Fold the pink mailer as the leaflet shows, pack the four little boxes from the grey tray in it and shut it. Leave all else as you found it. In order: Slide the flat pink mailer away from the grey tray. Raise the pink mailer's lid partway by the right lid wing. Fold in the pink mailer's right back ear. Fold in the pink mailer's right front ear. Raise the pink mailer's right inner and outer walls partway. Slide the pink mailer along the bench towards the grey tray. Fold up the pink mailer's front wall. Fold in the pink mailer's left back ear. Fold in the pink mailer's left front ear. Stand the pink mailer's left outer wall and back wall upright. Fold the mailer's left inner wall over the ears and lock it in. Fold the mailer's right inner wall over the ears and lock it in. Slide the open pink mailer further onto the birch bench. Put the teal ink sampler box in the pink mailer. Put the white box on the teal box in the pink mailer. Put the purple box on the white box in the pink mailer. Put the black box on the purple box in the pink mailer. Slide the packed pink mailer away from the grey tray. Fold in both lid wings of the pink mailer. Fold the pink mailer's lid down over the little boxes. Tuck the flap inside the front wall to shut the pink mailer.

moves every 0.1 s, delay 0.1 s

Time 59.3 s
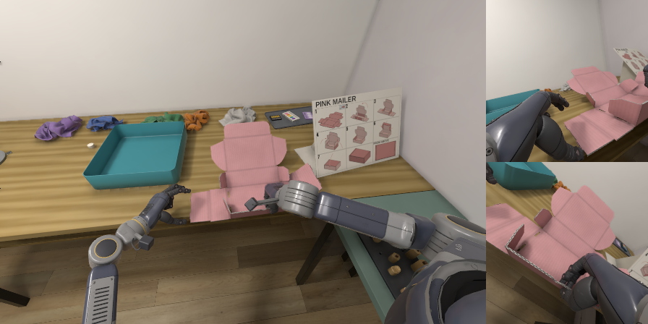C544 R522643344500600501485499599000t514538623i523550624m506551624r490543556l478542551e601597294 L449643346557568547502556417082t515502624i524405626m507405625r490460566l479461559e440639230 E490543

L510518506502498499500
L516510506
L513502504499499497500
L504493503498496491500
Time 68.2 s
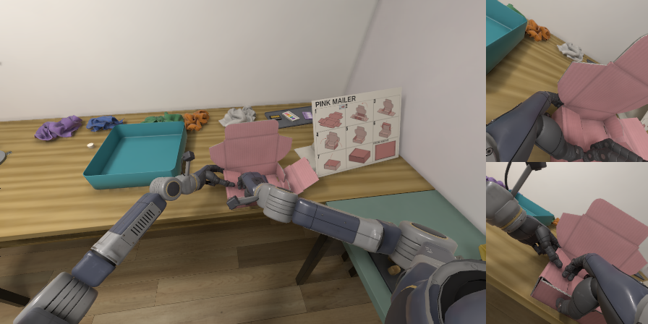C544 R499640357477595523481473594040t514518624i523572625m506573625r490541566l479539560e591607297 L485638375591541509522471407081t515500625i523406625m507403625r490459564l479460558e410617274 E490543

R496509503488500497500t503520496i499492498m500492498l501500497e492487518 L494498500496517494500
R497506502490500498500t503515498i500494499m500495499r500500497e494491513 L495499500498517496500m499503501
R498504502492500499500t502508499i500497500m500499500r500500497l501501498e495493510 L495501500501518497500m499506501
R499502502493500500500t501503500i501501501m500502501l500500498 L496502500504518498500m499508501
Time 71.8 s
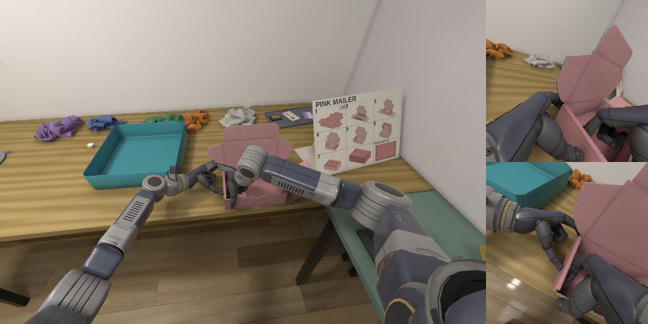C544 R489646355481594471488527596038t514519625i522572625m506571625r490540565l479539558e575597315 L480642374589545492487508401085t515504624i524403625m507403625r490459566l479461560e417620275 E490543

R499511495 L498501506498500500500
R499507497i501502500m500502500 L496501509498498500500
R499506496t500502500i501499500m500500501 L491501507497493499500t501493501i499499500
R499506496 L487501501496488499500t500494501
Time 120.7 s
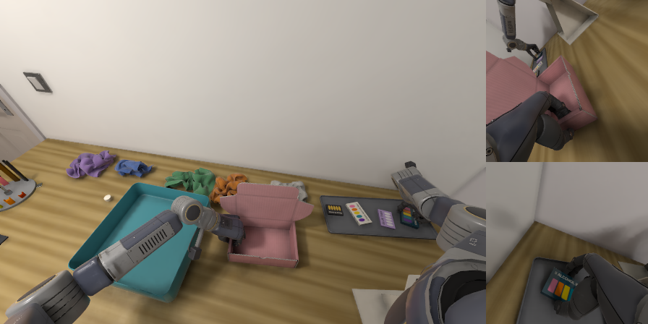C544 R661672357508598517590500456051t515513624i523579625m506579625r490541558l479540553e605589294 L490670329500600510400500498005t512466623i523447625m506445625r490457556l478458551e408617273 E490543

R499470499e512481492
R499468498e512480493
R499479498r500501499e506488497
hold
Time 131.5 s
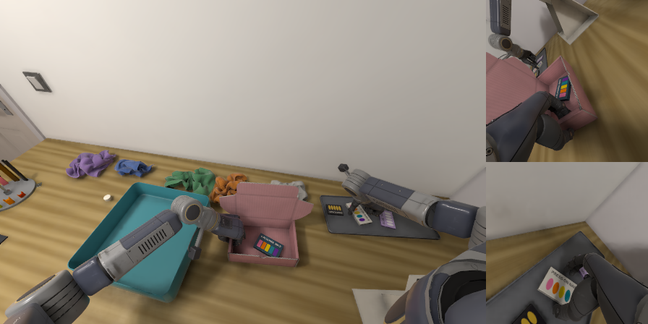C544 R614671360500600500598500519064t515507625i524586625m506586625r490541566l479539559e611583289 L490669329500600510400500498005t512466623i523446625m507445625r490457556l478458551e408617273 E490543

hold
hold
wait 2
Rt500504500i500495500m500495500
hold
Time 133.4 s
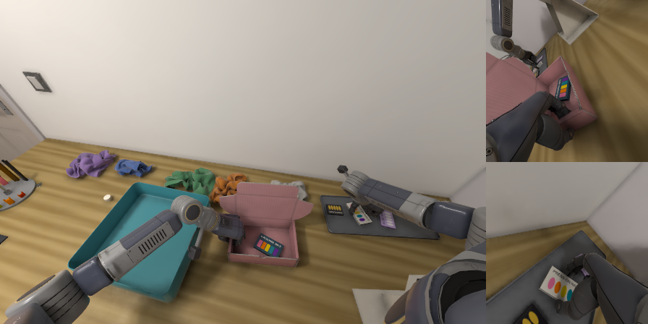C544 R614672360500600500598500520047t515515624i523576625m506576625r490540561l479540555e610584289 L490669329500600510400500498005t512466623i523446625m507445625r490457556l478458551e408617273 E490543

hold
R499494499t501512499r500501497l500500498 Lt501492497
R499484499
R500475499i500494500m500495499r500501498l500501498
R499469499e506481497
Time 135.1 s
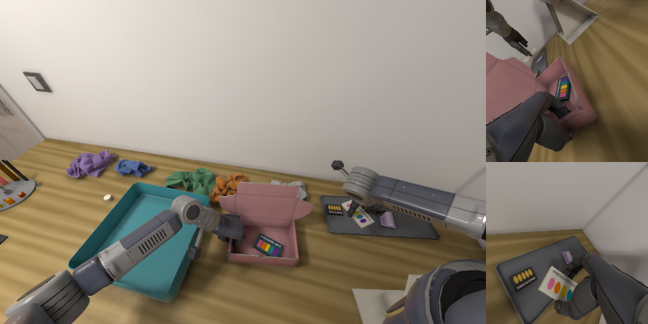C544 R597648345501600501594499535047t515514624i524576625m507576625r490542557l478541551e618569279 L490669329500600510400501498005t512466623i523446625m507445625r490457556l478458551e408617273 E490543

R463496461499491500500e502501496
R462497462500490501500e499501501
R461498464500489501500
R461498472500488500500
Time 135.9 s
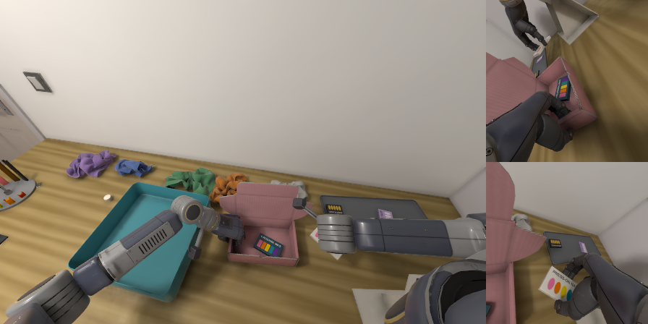C544 R561647320500600500574500567047t515514624i524576625m507576625r490542557l478541551e615573286 L490669329500600510400500498005t512466623i523447625m507445625r490457556l478458551e408617273 E490543

R452506506500482500500e471514538
R451508509500482500500e468514536
R450510510500484501500e465514533
R451513510500488501500e463517529
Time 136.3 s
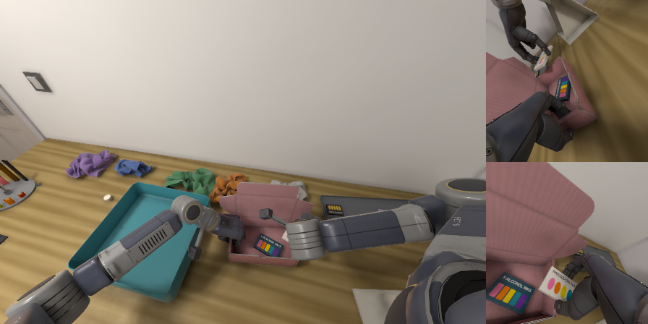C544 R540650323500600500554500584047t515514624i524576625m507576625r490542557l478541551e602580302 L490669329500600510400501498005t512466623i523447625m507445625r490457556l478458551e408617273 E490543

R454517509500491500500e461519525
R464525507500494500500e466520516
R475530505e475520508 Lt502491498
R488527502500499501500e486515502
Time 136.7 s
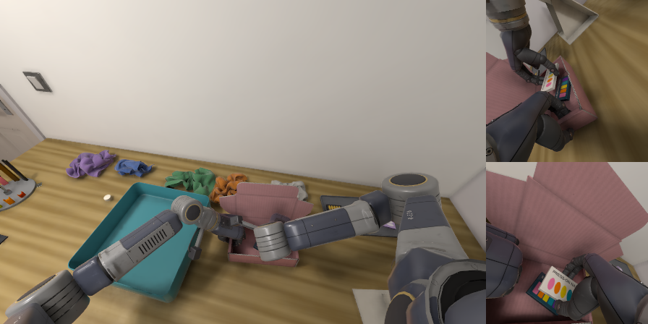C544 R522660327500600500543500590047t515514624i524576625m507576625r490542557l478541551e586588313 L490669329500600510400501498005t512466623i523447625m507445625r490457556l478458551e408617273 E490543

R497521500t502513498i499494499r500501499e494509499
R500514500
R500508499
R501503499501500500500
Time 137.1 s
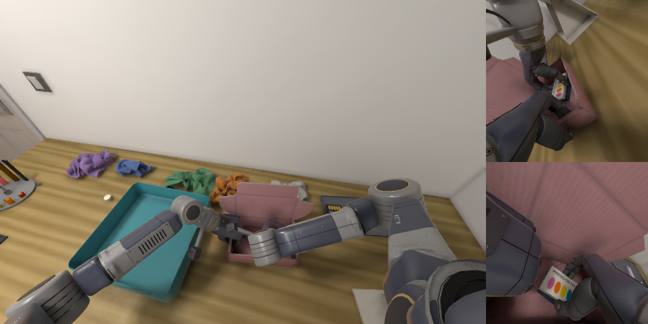C544 R520668328500600499543501590047t516515624i524576625m507576625r490543556l478541551e582593313 L490669329500600510400501498005t513466623i523446625m507445625r490457556l478458551e408617273 E490543

hold
hold
hold
Rt500506500i500497500m500497500
Rt499500500i500499500m500499500
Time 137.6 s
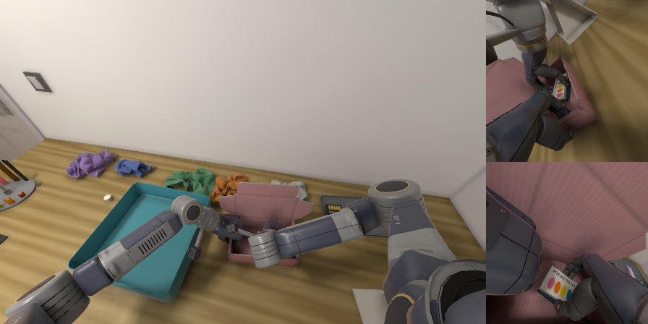C544 R520669328500600500543500590047t516515624i524576625m507576625r490543556l478541551e582593313 L490669329500600510400501498005t513466623i523446625m507445625r490457556l478458551e408617273 E490543

Rt500499500i500501500m500501500
Rt500498500i500503500m500503500
Rt500497500i500504500m500504500
Rt500495500i500506500m500507500r500499502l500499502
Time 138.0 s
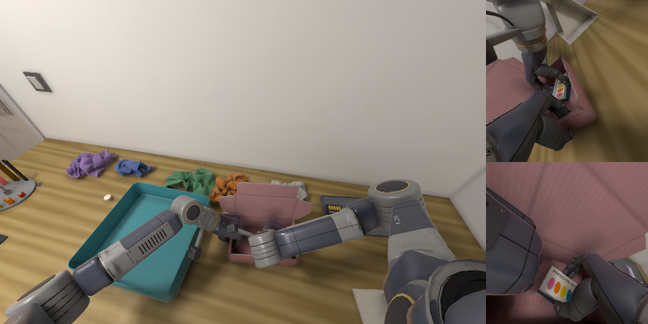C544 R520669328500600500543500590052t515512624i524579625m507579626r490543556l478541551e582593313 L490669329500600510400501498005t513466623i523446625m507445625r490457556l478458551e408617273 E490543

Rt500497500r500497503l500499504
Rt500499500r500498506l500499503
Rr500499504l501499505
hold
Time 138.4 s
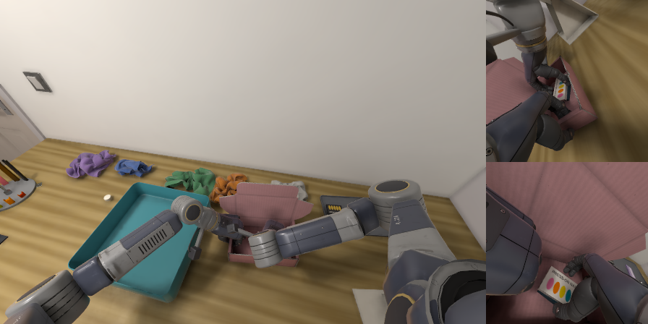C544 R520669328500600500543500590061t515508624i524584625m507584626r490540560l478540554e582593313 L490669329500600510400501498005t513466623i523446625m507445625r490457556l478458551e408617273 E490543

Rr500500502l501499504
Rr500500502l500500502
R500494499r500500502
R500483498r500500502l500500501
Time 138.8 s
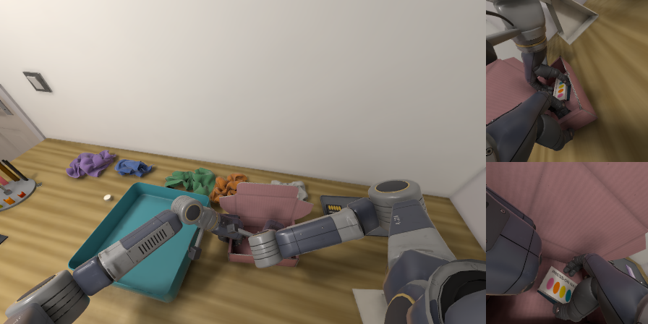C544 R520668328500600500543500590061t515509624i524584625m507585626r490540564l478539559e582593313 L490669329500600510400501498005t513466623i523446625m507445625r490457556l478458551e408617273 E490543

R502475498r500500502
R504473497500501500500e506487502
R514475494500505500500
R531478489500510500500
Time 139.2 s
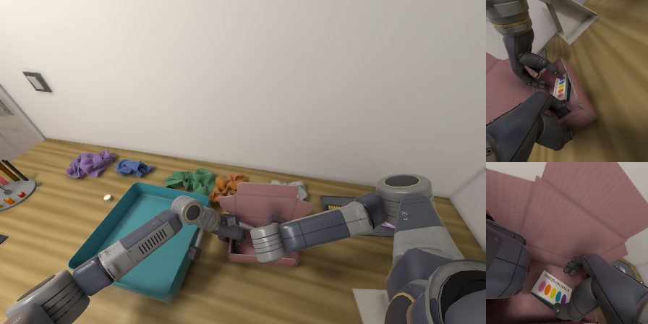C544 R522658327500600500544500590061t515509624i524584625m507585626r490540566l478539560e584589314 L490669329500600510400501498005t513466623i523446625m507445625r490457556l478458551e408617273 E490543

R543482487500514500500e533490480
R547486487500516500500e533489476
R547489489500517499500e534489473
R547490490500518499500e533488470
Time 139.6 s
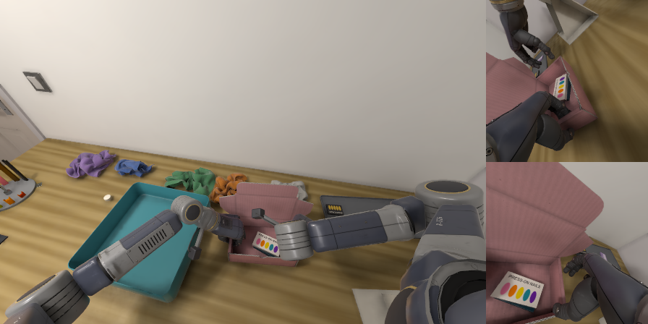C544 R540651322499600500562500578061t515509624i524584625m507585626r490540566l478539560e597585306 L490669329500600510400501498005t513466623i523446625m507445625r490457556l478458551e408617273 E490543

R546491493500518500500e531486467
R546493495500518500500e529487464
R546495498500518500500e524487464
R545497501499517499500e520487467
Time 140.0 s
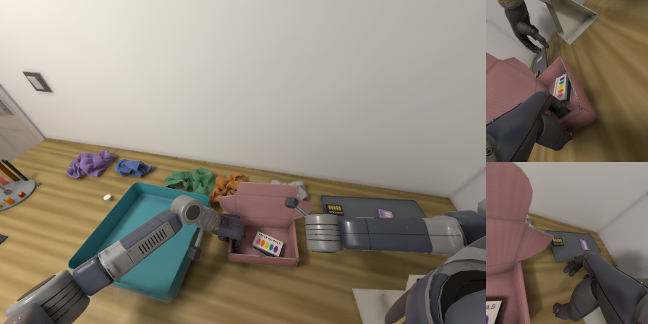C544 R558648320499600501579500561061t515509624i524584625m507585626r490540566l478539560e611579291 L490669329500600510400501498005t513466623i523446625m507445625r490457556l478458551e408617273 E490543

R544499506500516499500e515489470 Lt500492498i499504499
R544500512500516500500e512491473
R545500517500516500500e507492481
R545500521500516499500e505494488
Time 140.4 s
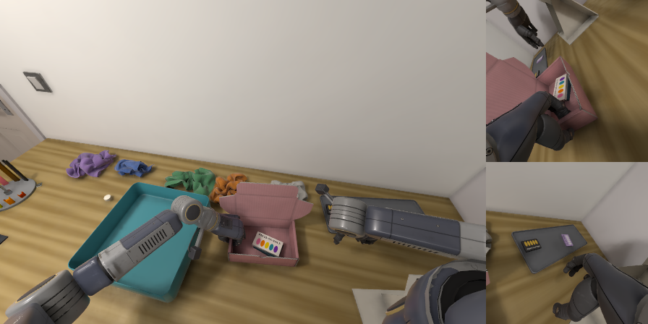C544 R581647324499600500593501536061t515509624i524584625m507585626r490540566l478539560e618574277 L490669329500600510400501498005t512466624i523447625m507445625r490457556l478458551e408617273 E490543

R545501523500515499500e502497494
R544501525500515500500e501499498
R543502526501514500500e499501503
R543502525501514499500e497504508
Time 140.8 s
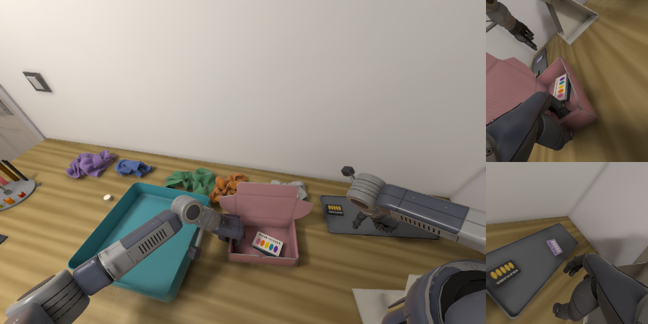C544 R601648334500600499599501513061t515509624i524584625m507585626r490540566l478539560e620572273 L490669329500600510400501498005t512466624i523447625m507445625r490457556l478458551e408617273 E490543

R543504524500515499500e496506511
R543506522500515500500e495506513
R542510521501514500500e493508517
R542517520501514499500e490513520
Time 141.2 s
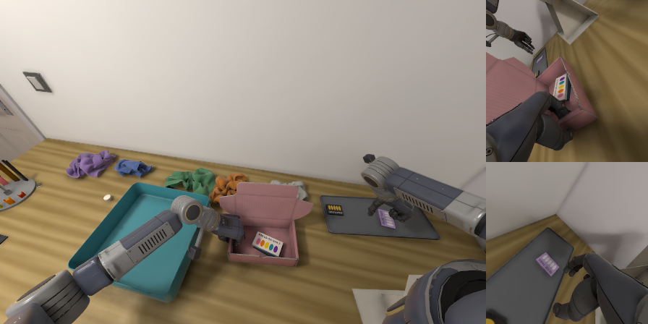C544 R618650344499600499600501494061t515509624i524584625m507585626r490540566l478539560e618574277 L490669329500600510400500498005t512466624i523447625m507445625r490457556l478458551e408617273 E490543

R539522518500513499500e487517523
R536523516500513499500e484517525
R526518511501510499500e486514522
R511508504
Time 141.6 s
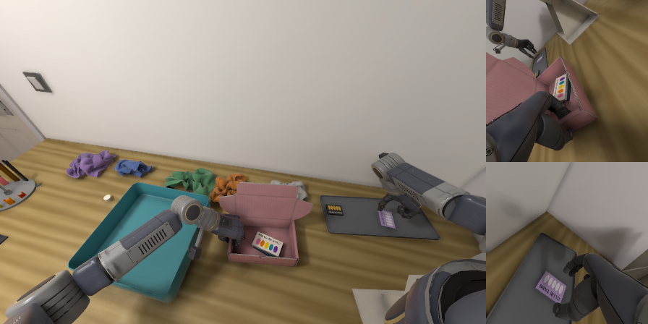C544 R637661353499600499596500472061t515509624i524584625m507585626r490540566l478539560e613580286 L489669329500600510400500498005t512467624i523447625m507445625r490457556l478458551e408617273 E490543

hold
hold
R500499499
hold
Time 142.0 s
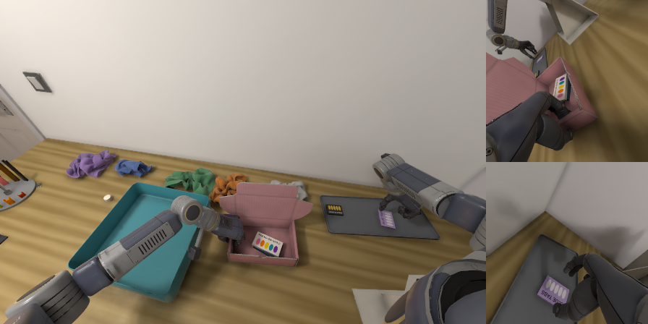C544 R639662354500600500595500470061t515509624i524584625m507585626r490540566l478539560e612582288 L489669329500600510400500498005t512467624i523447625m507445625r490457556l478458551e408617273 E490543

hold
hold
Lt501491497m500505498
R498498499
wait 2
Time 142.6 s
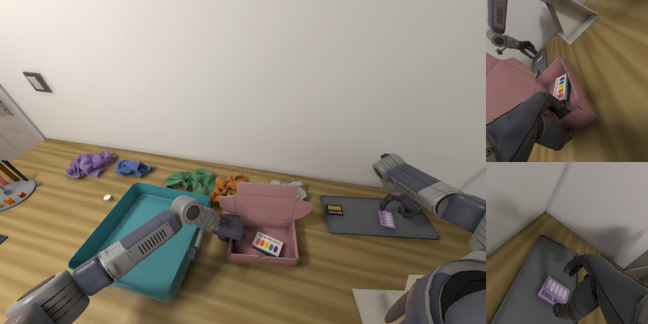C544 R639662354500600500595500470061t515509624i524584625m507585626r490540566l478539560e611582288 L489669329500600510400500498005t512466623i523447625m507445625r490457556l478458551e408617273 E490543

hold
R498509498500501500500
R497519498
R498521499500501500500
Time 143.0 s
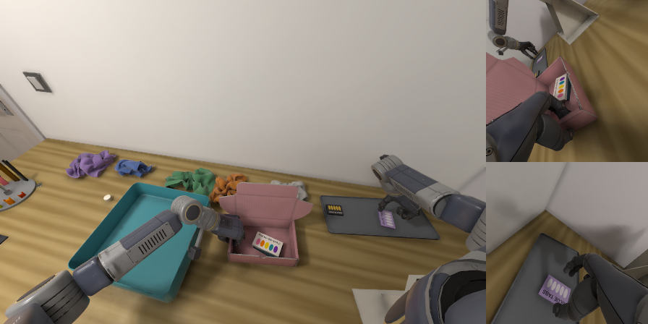C544 R638665354500600500595500469061t515509624i524584625m507585626r490540566l478539560e611583289 L490669329500600510400501498005t512466623i523447625m507445625r490457556l478458551e408617273 E490543

R499518499
R499513498
R499509499
hold
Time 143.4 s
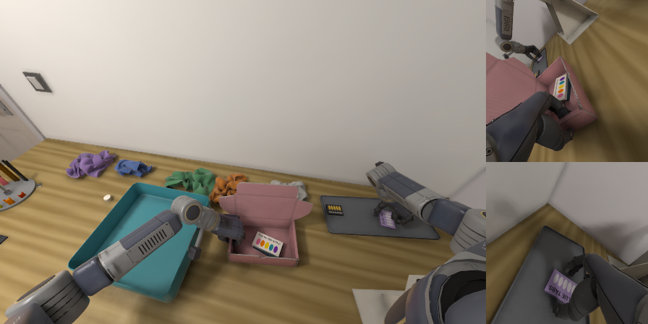C544 R638672354500600500595500469061t515509624i524584625m507585626r490540566l478539560e608588290 L490669328500600510400501498005t512466623i523447625m507445625r490457556l478458551e408617273 E490543

R498501499
hold
hold
Rt500505500i500495500m500495500
hold
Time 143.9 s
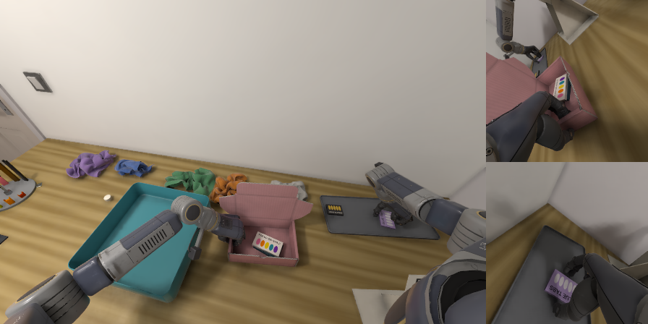C544 R638672354501600500595499469061t515509624i524584625m506585625r490540566l478539560e608589291 L490669329500600510400501498005t512466623i523447625m507445625r490457556l478458551e408617273 E490543

Rt500505500i500495500m500495500
Rt500504500i500495500m500495500
Rt500504500i500495500m500495500
Rt500504500i500495500m500495500
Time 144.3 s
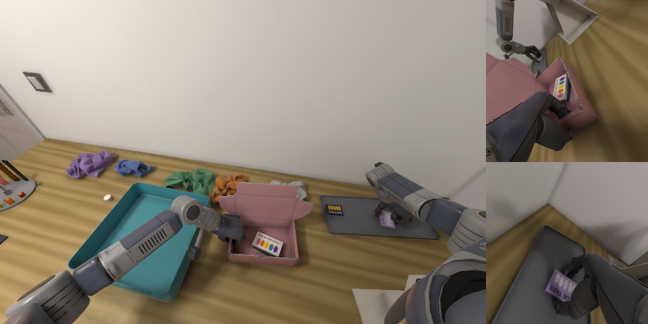C544 R638672354501600500595499469049t515515624i524578626m506579625r490540566l478539560e608589291 L490669329500600510400501498005t512466623i523447625m507445625r490457556l478458551e408617273 E490543

Rt500504500i500494500m500495500
Rt500499500i499499500m500495500
Rt500503500i499498500m500499500
Rt500508499i499496499m500498499r500500498l501500498
Rt500513498i499494499m500497499r500500497l501500497
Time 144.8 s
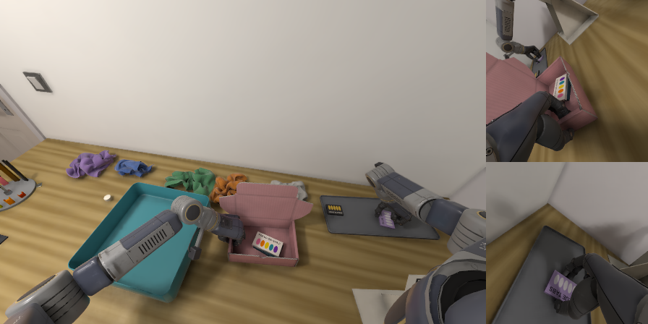C544 R638672354501600500595499469046t515515625i524576626m506575625r490540566l478539560e608589291 L490669329500600510400501498005t512466623i523447625m507445625r490457556l478458551e408617273 E490543

Rm500496499r500500497
Rt501512498i500493499m500494499r500500497l501500497
Rr500500497
Rr500500497l501500498
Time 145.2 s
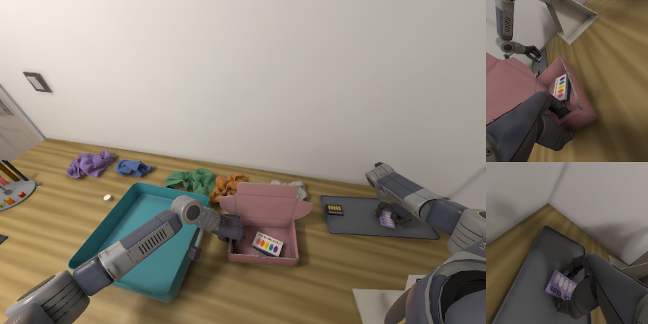C544 R638673354501600500595499469043t515518624i524575625m507576625r490540562l479539556e608589291 L490669329500600510400501498005t512466623i523447625m507445625r490457556l478458551e408617273 E490543

Ri499493499r500500497l500500498
hold
Rr500501498l500500498
R499495498
R499485498 Lt502491498
R500474499r499501499l500501499e507485499
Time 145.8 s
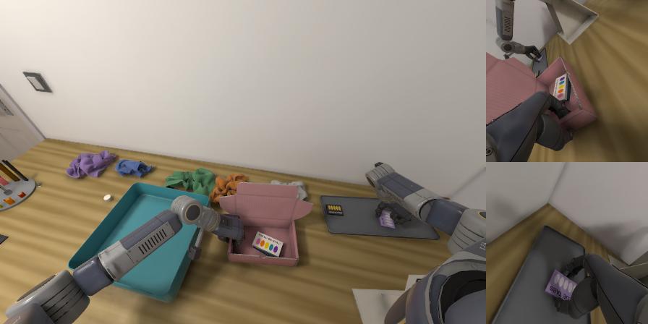C544 R638672354500600500595500469043t515517624i524575625m507575625r490541558l479539553e608588290 L490669329500600510400501498005t512466623i523447625m507445625r490457556l478458551e408617273 E490543

R499468499e508481498
R499474498
R499487498r500501499l500501499
hold
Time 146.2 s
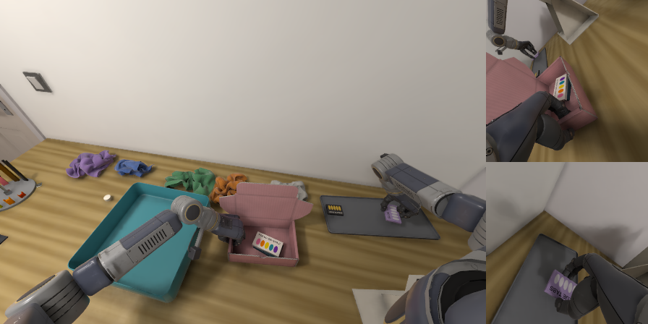C544 R638661354500600500595500469043t515517624i524575625m507575625r490541557l478540552e612582288 L490669329500600510400501498005t513466624i523447625m507445625r490457556l478458551e408617273 E490543

hold
R484488492500495500500
R467478484500489500500
R460474479500486500500e514482478
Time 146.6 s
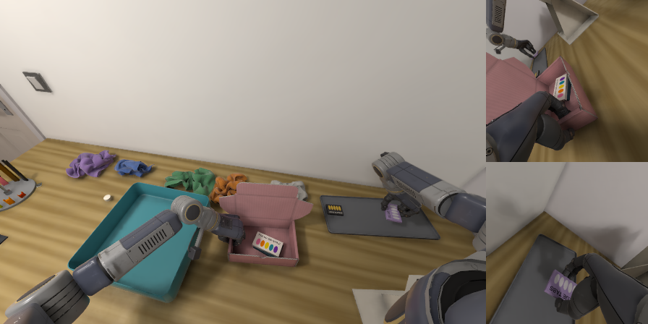C544 R635659352500600500596500472043t515517624i524575625m507575625r490542556l478541551e613580286 L489669328500600510400500498005t513466624i523447625m507445625r490457556l478458551e408617272 E490543

R458476478500486500500e511482481
R456482477500486500500e508487484
R455489477500485500500e506493486
R454494475500485500500e504495490
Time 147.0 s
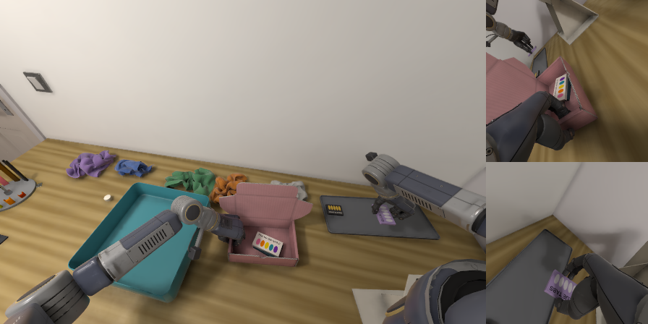C544 R617649344500600500600500492043t515517624i524575625m507575625r490542556l478541551e618574277 L490669329500600510400500498005t513466624i523447625m507445625r490457556l478458551e408617273 E490543

R454496473500485500500e502497494
R454497472499485501500e501498497
R455497472499485501500
R454497473500485500500
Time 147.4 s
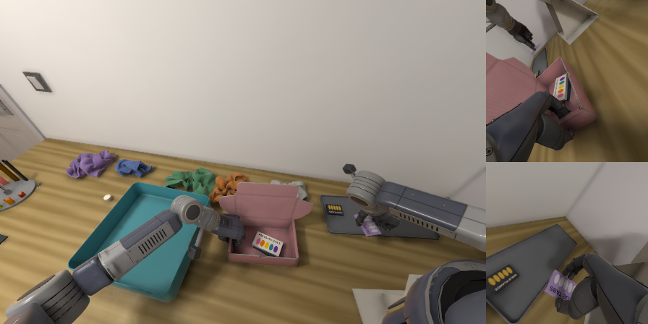C544 R597647333500600500599500516043t515517624i524575625m507575625r490542556l478541551e620572273 L490669329500600510400500498005t513466624i523447625m507445625r490457556l478458551e408617273 E490543

R453498475500484500500e496504512
R453498480500484500500e494504520
R454498484500484500500e489508526
R456500490499484500500e487511529
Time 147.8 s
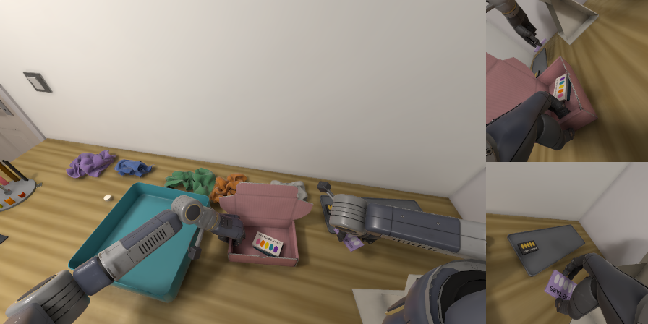C544 R577646323500600501592499539043t515517624i524575625m507575625r490542556l478541551e618574278 L490669329500600510400500498005t513466624i523447625m507445625r490457556l478458551e408617273 E490543

R458501496499483500500e483510532
R459502500500482501500e480508531
R460503503500482501500e479507530
R460504504500482500500e477508530
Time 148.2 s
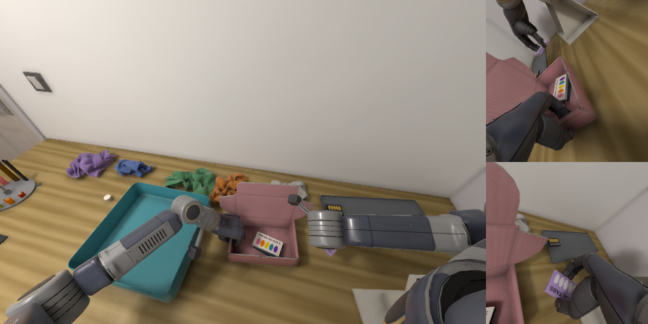C544 R559647320500600500579500561043t515517624i524575625m507575625r490542556l478541551e611578291 L490669329500600510400500498005t513466624i523447625m507445625r490457556l478458551e408617273 E490543

R460506505500482500500e475508529
R459508507500483500500e473508528
R457509508500484500500e470511526
R455512508500486501500e467512524
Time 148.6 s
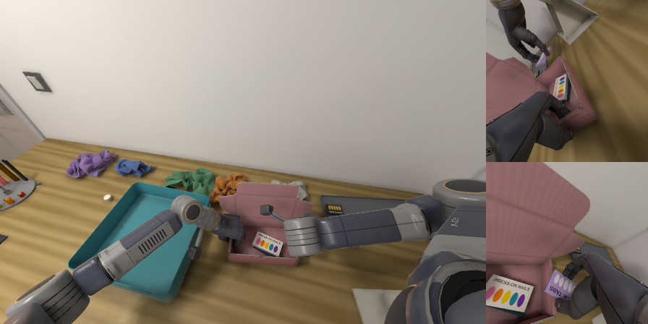C544 R543649323500600500562500578043t515517624i524575625m507575625r490542556l478541551e600581304 L490669329500600510400501498005t513466624i523447625m507445625r490457556l478458551e408617273 E490543

R457516508500489501500e465512522
R465521507501492500500
R475525505501495500500
R488523502
